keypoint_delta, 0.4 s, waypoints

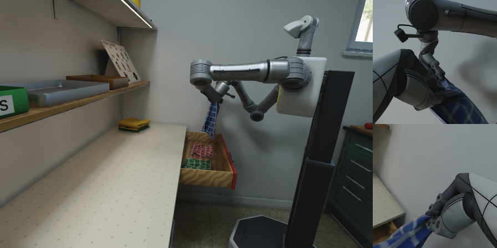R 247 183 1643, -31 94 15, -44 -28 85, 0, tips 16 36 134, 25 51 135, 7 53 136, -12 52 131. L 247 185 1475, -8 72 69, -25 66 -71, 0, tips 17 -40 135, 26 -52 135, 7 -53 137, -11 -51 131. Base. Camera 1313, 2 26 97, 100 -7 0

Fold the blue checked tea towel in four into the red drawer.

R500500500t501512496i498494497m499494498r500500500 L500500500499503496501497503t503477491i495512495m499509495r500500500 B500500500
